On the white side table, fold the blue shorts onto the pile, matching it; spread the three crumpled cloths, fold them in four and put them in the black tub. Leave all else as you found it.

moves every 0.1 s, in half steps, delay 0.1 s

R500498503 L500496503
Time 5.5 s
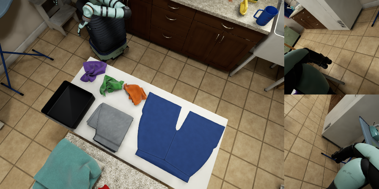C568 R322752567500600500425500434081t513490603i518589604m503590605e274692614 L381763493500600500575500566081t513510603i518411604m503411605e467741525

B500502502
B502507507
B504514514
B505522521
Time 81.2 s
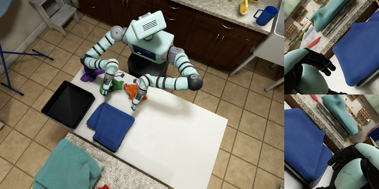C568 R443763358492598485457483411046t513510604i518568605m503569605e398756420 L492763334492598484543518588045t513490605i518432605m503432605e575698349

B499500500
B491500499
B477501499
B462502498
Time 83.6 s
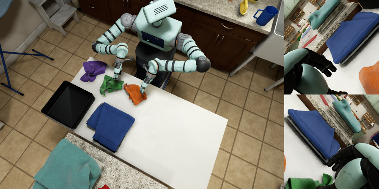C568 R459763390494599485467484407038t513514604i518564605m503564605e415760453 L505763364492599486547516587037t513486605i518436605m503436605e590699378

R510500503503474500500t500504500m500499500 L490498490502508499500t500496500i500504500m500501500
R510500503503472500500t501516497i500489498m500495499e510532507 L489500491502508499500t501483496i499511497m500505498
R510500503503470500500t500502500i500498500m500499500e512532506 L489502491502508499500t500498500i500502500m500501500
R510502503503468500500t501513497i500491498m500494499e510528507 L487502489502508499500i500498500
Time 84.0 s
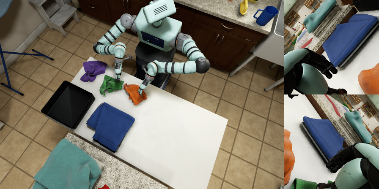C568 R461764390497599486487486402023t513523604i518557605m503561605e416766455 L502764361493599488553514584022t513477603i517444604m503440604e589700377

R510502503503468500500t499493501i500505501m500501501e510526507 L489502488503510498500
R510504503504468499500e510524507 L489504488503510498500
R510506503504466499500e509522506 L487504489502510499500
R510506503503466500500m500501500e510520503 L487506489502510499500t500501500
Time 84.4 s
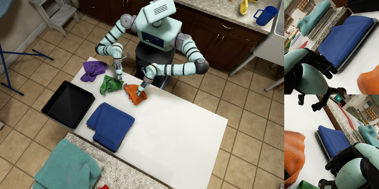C568 R463765390500599489515489402028t513519604i518560605m503561605e418771457 L499765358494599491560511579029t513481605i518439605m503439605e588702376

R510506503503466500500e511518502 L487506489503510498500
R510508503504464502500e513516501 L487506489503510498500
R510508503503466500500e513514498 L487508489502510499500
R511508502504466499500e512512496 L489508488502510499500
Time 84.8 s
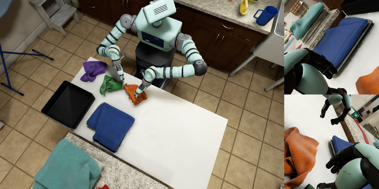C568 R465767390502600492537492408030t512518604i518560605m503561605e420774457 L497767356495600493565509575030t513482605i518439605m503439605e586704375

R508508501504466499500e511510495 L489508488503510498500
R508510501503466500500 L489510491503510498500
R508512501503468500500 L490510493502510499500
R508512501504470502500 L491512491502510499500
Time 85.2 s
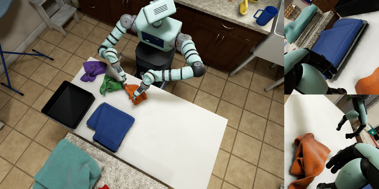C568 R467770390504600495560494420030t512518604i518560605m503561605e422776456 L494770353496600496571506570030t513482605i518439605m503439605e584707374

R508514501502472503500 L491516491503508498500
R508518501502474503500 L493520493503508498500
R507522503502476503500e517512493 L493522493502508496500
R507522503502478503500 L494522495500508497500
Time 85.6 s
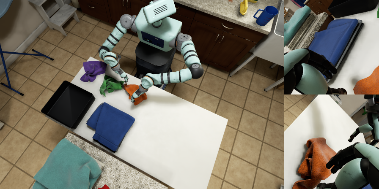C568 R469774390502600498575497434030t512518604i518560605m503561605e424777455 L492774351498600498576503565030t513482605i518439605m503439605e582710373

R507522503502480503500 L492520496502508499500
R506520501502480503500 L495520496502506499500
R504516502501484502500 L496516498502506499500
R504508502500492500500 L499508498
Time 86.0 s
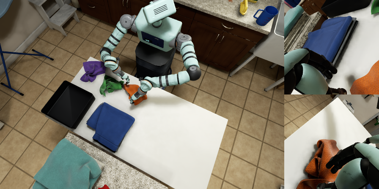C568 R470779390500600500585500447030t512518604i518560605m503561605e426779454 L490780349500600500579501561030t513482605i518439605m503439605e580713372

hold
hold
hold
hold
hold
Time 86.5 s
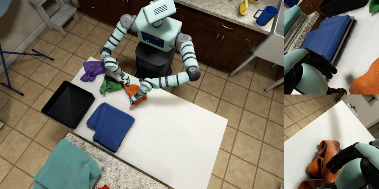C568 R470780390500600500586500448030t512518604i518560605m503561605e426779454 L490780349500600500580500560030t513482605i518439605m503439605e580714371

Re474474504
R500496503500498500500e445442510
Re438426513 L500496503
R500498503500500500500e445420513
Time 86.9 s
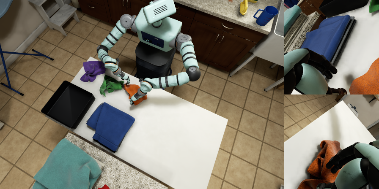C568 R470780390500600500586500449030t512518604i518560605m503561605e417769456 L490780349500600500580500560030t513482605i518439605m503439605e580714371

Re454414511
Re461412508
Re470412507
R498496501e481426504
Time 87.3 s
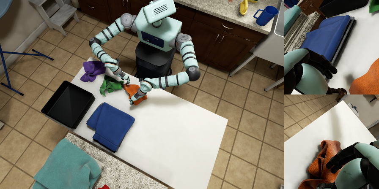C568 R470781390500600500586500449030t512518604i518560605m503561605e408749459 L490781349500600500580500560030t513482605i518439605m503439605e580714371

Re491460501
hold
hold
hold
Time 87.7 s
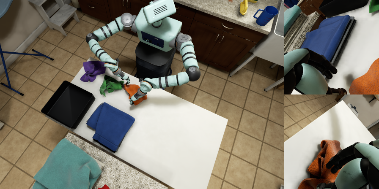C568 R470780390500600500586500449030t512518604i518560605m503561605e407744459 L490780349500600500580500560030t513482605i518439605m503439605e580714371

R501508502 L502506503
R501520502 L502514503
R501528502 L501520502
R501532502 L501524502
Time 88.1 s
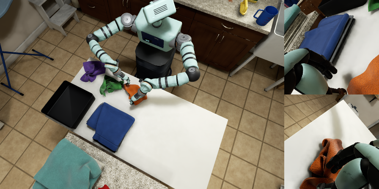C568 R470785390500600500586500449030t512518604i518560605m503561605e407747459 L490784349500600500580500560030t513482605i518439605m503439605e580715371

R503532500 L501528502
R501534502 L502528503
R501534502 L502526503
R503534500 L502524503
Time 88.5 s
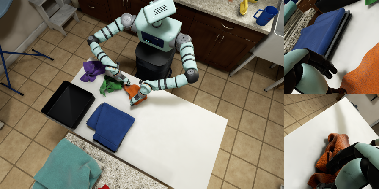C568 R470794390500600500586500449030t512518604i518560605m503561605e408751460 L490791349500600500580500560030t513482605i518439605m503439605e579719370

R503530500 L501522502e489510498
R501524502 L501518502e489508498
R500514503 L501508502e494508499
Le497506500
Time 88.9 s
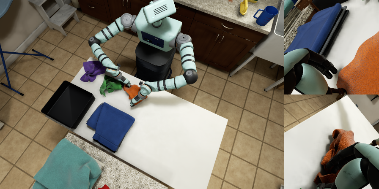C568 R470797390501600499586499449029t512518604i518560605m503559604e408754460 L490795350500600500580500560030t513482605i518439605m503439605e578721370

hold
R501506502m500502502
hold
hold
Rm500503502
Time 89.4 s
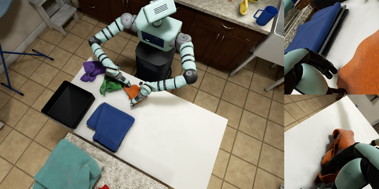C568 R470797390501600499586499449030t512518604i518560605m503559605e408754460 L490794349500600500580500560030t513482605i518439605m503439605e578721370

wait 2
Rt500501500i500499500m500501501 Lt500499500m500501500
Rt500505500i500495500m500496501 Lt500495500i500504500m500505500
Rm500496500
Rt500505500i500494500m500496500 Lt500495500i500504500m500505500
Rt500504500i500494500m500496500 Lt500495500i500504500m500505500
Rt500504500i500494500m500496501 Lt500496500i500504500m500505500
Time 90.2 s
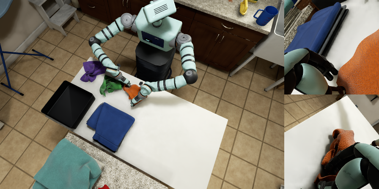C568 R470797390501600499586499449020t512523604i518555605m504555605e408755460 L491794349500600500580500560020t513477605i518443605m503445605e578721370

Rt500504500i500494500 Lt500496500i500504500m500505500
Rt500504500i500494500m500496501 Lt500496500i500504500m500505500
Rt500504500i500494500m500495500 Lt500496500i500504500m500505500
Rt500504500i500494500m500495500 Lt500495500i500504500m500505500
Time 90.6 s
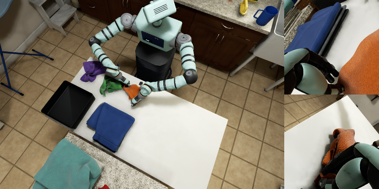C568 R470798390500600499586499449010t513527604i518548606m504550605e408755460 L491794349500600500580500560010t513472605i518448605m503451605e578721370

Rt500504500i500494499m500495500 Lt500495500i500505500m500505500
Rt500505500i500493498m500496500 Lt500495500i500505500m500505500
Rt500505500i500494498m500496500 Lt500495500i500505500m500506500
Rt500506499m500495500 Lt500495500i500505500m500506500
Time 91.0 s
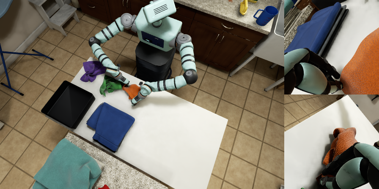C568 R470798390500600500586500449002t512529605i518543605m504544605e408755460 L490794349500600500580500560000t513466605i518454605m503457606e578721370

Rt500503499m500495500 Lt500495500i500505500m500505500
Rm500495500 Lt500494499i500506499
Rt501515496i499493498m500497498 Li500506498
Rt504529488i498485493m500493495 Lt501487496i499509497m501505497
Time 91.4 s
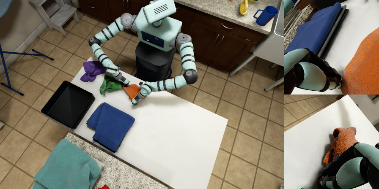C568 R470798390500600500586500449001t512528605i518541605m504541606e408755460 L490794349500600500580500560000t513465605i518457606m503460606e578721370

Rt506541477i497476486m501489492 Lt503473487i498517492m501510494
Rt507541475i496475484m501486491 Lt505461476i496525485m502514490
Rt507537476i497479486 Lt506462475i497526484m501514491
Rm502486492
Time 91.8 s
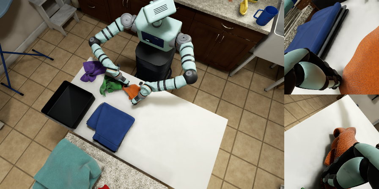C568 R470798390500600500586500449000t511535604i517535603m503542605e408755460 L490794349500600500580500560000t512460604i518459605m504463605e578721370

Ri497482488 Lt507466477i497523486
Rt507536477
Ri497481488m501485492
Rt507537477
Ri497481487
Ri497481487
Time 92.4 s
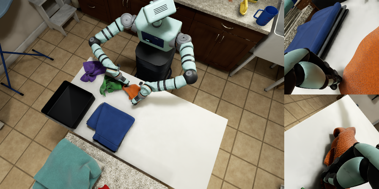C568 R470798390500600500586500449000t511536604i517535603m503543606e408755460 L490794349500600500580500560000t512456603i518460605m504463605e578721370

Rm501484491
hold
hold
hold
Rt507537476
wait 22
R503490500 L501490502t506474483i497519489m501508494
R503484500 L504484502498502501500t503497496i500500498m500491500
R503478500499500498500 L506480501t501528503i500477502m498471502
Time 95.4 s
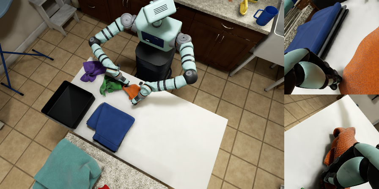C568 R470797390500600500586500449000t511536604i517535603m503543606e408754460 L490793349499600500580501560000t512456603i518459605m503463605e579720370

R504474499 L507478500498502501500t501534503i501472501m499469501
R504472499499500498500 L507476500500504503500t501532503i500478500
R504470499 L510476500498504504500t500522500i499484499m501485499
R503466498499500498500 L513474498t500511499
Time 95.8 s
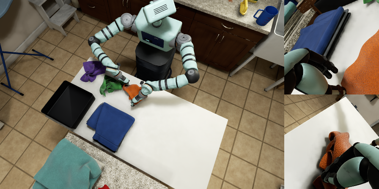C568 R471791389501600499586498449000t511536604i517535603m503543606e408751459 L492789349497600498581503558044t513488605i519432606m502431606e582718370

R503462498498500497500 L513472498498502501500
R503458498 L516470498498504504500
R505454496498502497500 L519470499497508507500
R505448496496504495500 L526468496494512509500
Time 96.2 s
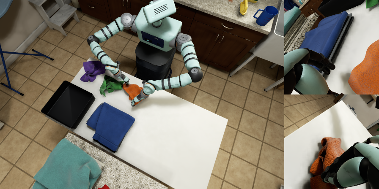C568 R472784388503600498586496449000t511536604i517535603m503543606e408747458 L495784348495600497583506556054t513494605i518428606m503427606e587716372

R504444495495506494500 L532464497495516514500
R505436494494508492500 L539460496495520516500
R504430492493510490500 L546460496493520517500
R503426490493508490500 L554460496493520517500
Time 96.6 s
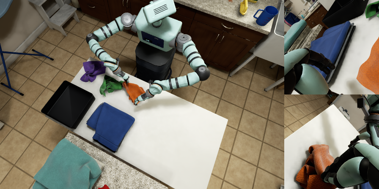C568 R473771387508599494583490445000t511536604i517535603m503543606e407741459 L502776346484599494588517544054t513494605i518428606m503427606e601715375

R501424492493508490500 L556460496495522516500
R500422490494508492500i497480487 L556462496495522516500
R500420490494508492500 L555464497493520517500
R500420493493508490500 L552470500493520517500
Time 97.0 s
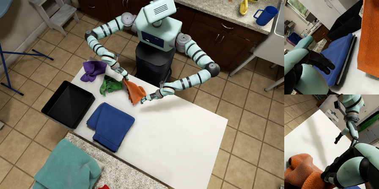C568 R473755384514598489578482440000t511537604i517536603m503543606e407734458 L514768345470595493591531529054t513494605i518428606m503427606e616716382

R499422496493510490500 L544474500493522517500
R498428497493508490500 L534478500495522516500
R496430498491508491500 L528484502496518515500
R496432498491508491500 L526486501499516516500
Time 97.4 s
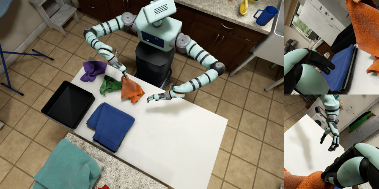C568 R473739382520596483573473437000t511537604i517535603m503543606e407728459 L523763344457590494589543514054t513494605i518428606m503427606e625723387

R497432500491506491500 L523486501499516516500e514542505
R497436500493506493500 L521488502501516514500e508544501
R497440500493508493500 L521490502501514514500e510552503
R498438501491508494500 L518490502501514514500e507560503
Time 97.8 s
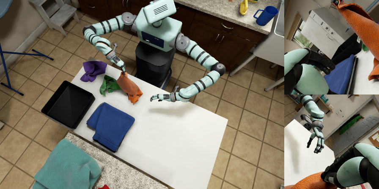C568 R473724381525594476567466435000t511537604i517536603m503543606e407723459 L527760344447585499585553504054t513494605i518428606m503427606e628732388

R497444502493506493500 L517492503501514514500e499566498
R496444501493506493500 L513490501499512513500e493564497
R498448501493506493500 L513494501501512512500e490562497
R500450503493506493500 L511494502501512512500e488556497
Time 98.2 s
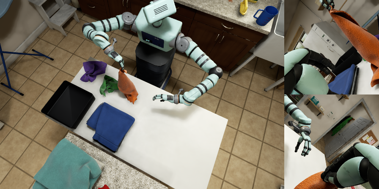C568 R472713380528591470562459433000t511537604i517536603m503544606e408719459 L531759344439579505579561496054t513494605i518428606m503427606e628745389

R498452501494506495500 L510494503501510512500e485552496
R498456501494506495500 L507494503500510510500e483546497
R500460503494504495500 L505496504500510510500
R498464504495504496500 L504496505499508508500
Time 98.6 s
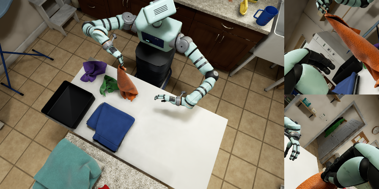C568 R472702380531588464557452433000t511537604i517535603m503544606e408715459 L533758344432573511572569489054t513494605i518428606m503427606e626754389

R498468504495504496500 L502498503500506507500
R498480504 L501498504501504504500
R500492503
hold
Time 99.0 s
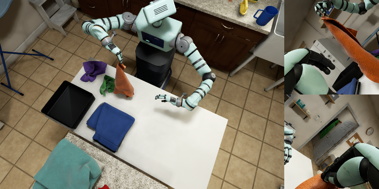C568 R472698380532587461555450433000t511537604i517535603m503544606e409714459 L533758345430570513569571487054t513494605i518428606m503427606e624758389

hold
hold
hold
hold
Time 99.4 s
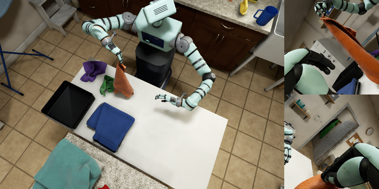C568 R472698380532587461555450433000t511537604i517535603m503544606e409714459 L533758345430570513569571487054t513494605i518428606m503427606e624758389

R499496506 L498496504e490508497
R497496507
hold
hold
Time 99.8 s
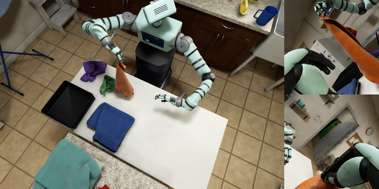C568 R472698380532587461555450433000t511537604i517535603m503544606e409713460 L533758345430571513569571487054t513494605i518428606m503427606e624759389

R500498503 L500496503
hold
hold
hold
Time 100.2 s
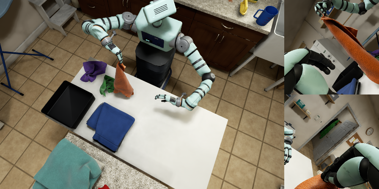C568 R472698380532587461555450433000t511537604i517535603m503544606e409714460 L533758345430571513569571487054t513494605i518428606m503427606e624759389

hold
hold
hold
hold
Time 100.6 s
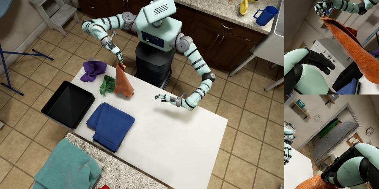C568 R472698380532587461555450433000t511537604i517535603m503544606e409714460 L533758345430571513569571487054t513494605i518428606m503427606e624759389

hold
hold
hold
hold
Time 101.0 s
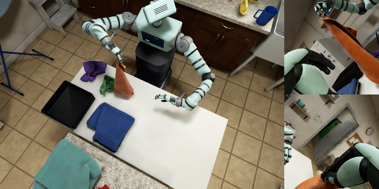C568 R472698380532587461555450433000t511537604i517535603m503544606e409714460 L533758345430570513569571487054t513494605i518428606m503427606e624759389

hold
hold
hold
hold
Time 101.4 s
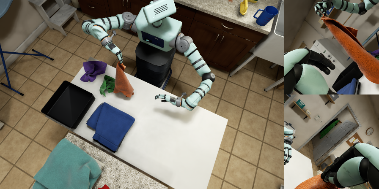C568 R472698380532587461555450433000t511537604i517535603m503544606e409714460 L533758345430570513569571487054t513494605i518428606m503427606e624759389

R500490503500504500500 L498492504503498498500t500495500i500504500m500505500
R498482501499510498500 L495486504508496494500e495496494
R498476501497512500500 L494484505511496492500t500496500e493496493
R500476503498512501500 L494482505511494492500t500491499i500505499m500503499e493494493
